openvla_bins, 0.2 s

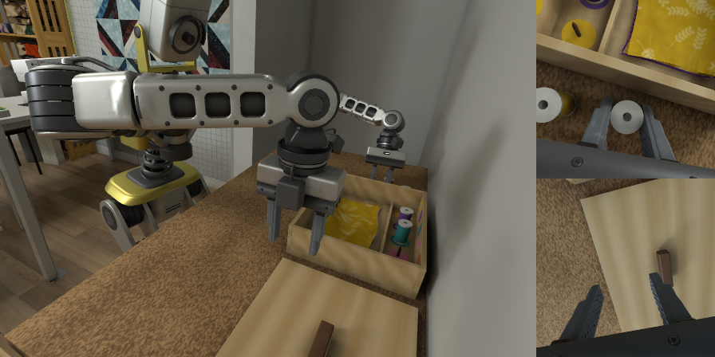R 39 91 437, -5 89 45, 89 24 -38, 55. L 339 30 886, -21 98 0, -93 -20 31, 31. Base. Camera 1241, 5 -89 -44

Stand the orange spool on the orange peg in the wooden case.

128 128 128 128 128 128 127 128 127 127 128 128 128 57 128 128 128
